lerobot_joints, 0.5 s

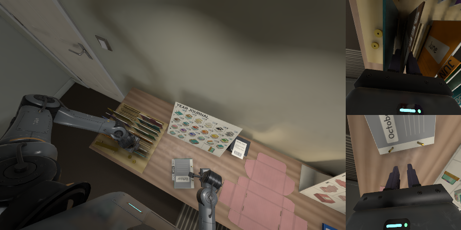R joints -27 4 -19 107 19 -80 61, 244 -156 100, -2 3 -100, 88 47 0, 24. L joints 37 62 -101 109 -35 -38 32, 204 305 91, 0 0 -100, 100 4 0, 20. Torso joints 753. Base. Head 29 68. Camera 210 27 981, 33 18 -93, 48 -88 0
{"right_j1.pos": -26.9, "right_j2.pos": 3.5, "right_j3.pos": -19.0, "right_j4.pos": 107.0, "right_j5.pos": 19.5, "right_j6.pos": -80.1, "right_j7.pos": 61.0, "right_grip.pos": 25, "left_j1.pos": 36.8, "left_j2.pos": 62.0, "left_j3.pos": -101.5, "left_j4.pos": 109.1, "left_j5.pos": -34.8, "left_j6.pos": -38.4, "left_j7.pos": 31.6, "left_grip.pos": 21, "t1.pos": 753.3, "forward.pos": 0.0, "left.pos": 0.0, "turn_left.pos": 0.0, "pan.pos": 28.6, "tilt.pos": 68.2}

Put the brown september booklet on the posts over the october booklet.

{"right_j1.pos": -26.9, "right_j2.pos": 3.5, "right_j3.pos": -19.0, "right_j4.pos": 107.0, "right_j5.pos": 19.5, "right_j6.pos": -80.1, "right_j7.pos": 61.0, "right_grip.pos": 25, "left_j1.pos": 36.7, "left_j2.pos": 61.9, "left_j3.pos": -101.5, "left_j4.pos": 109.1, "left_j5.pos": -34.7, "left_j6.pos": -38.5, "left_j7.pos": 31.5, "left_grip.pos": 14, "t1.pos": 753.3, "forward.pos": 0.0, "left.pos": -0.2, "turn_left.pos": 0.0, "pan.pos": 28.6, "tilt.pos": 68.2}
